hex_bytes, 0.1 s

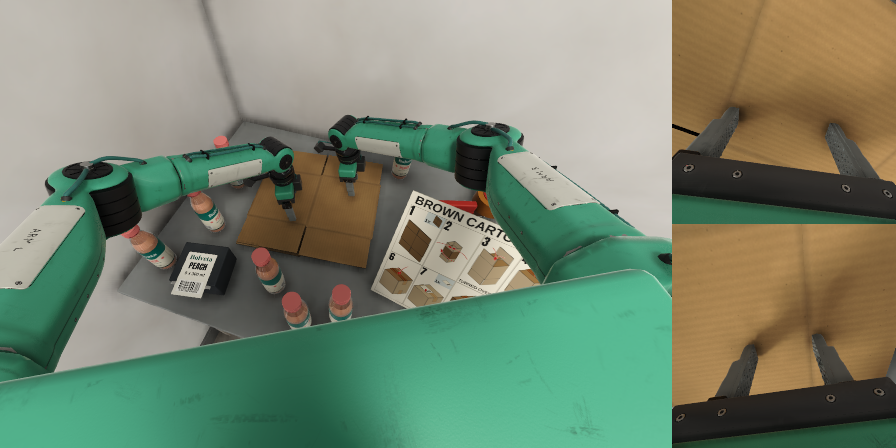R 55 723 596, 14 99 -3, 18 0 98, 60. L -135 722 519, 8 100 0, -7 0 100, 96. Base. Head -10 58. Camera 748, 0 85 52, 100 0 0

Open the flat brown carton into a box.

7F788A8057E38377727397B98158037F680B784209800800800800800
